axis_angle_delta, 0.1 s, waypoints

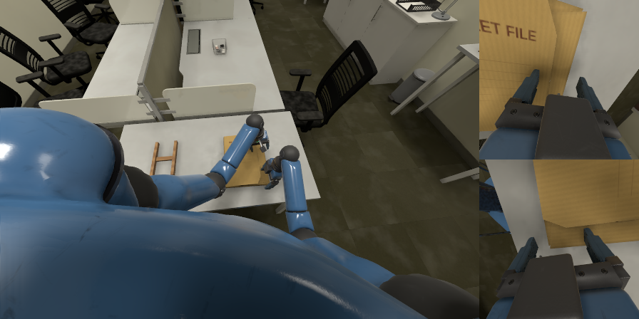R 417 -4 41, -17 24 -96, 89 45 -4, 94. L 572 78 56, 11 -17 -98, 41 -89 21, 76. Base. Camera 89 22 808, 44 16 -88, 34 -94 0

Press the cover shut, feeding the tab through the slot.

right position: -0.2 -0.2 -0.4; rotation: -0.70 0.71 0.07 1.1
left position: 0.2 0.1 -0.4; rotation: -0.86 -0.51 0.01 0.2
base: 0.0 0.0 0.0
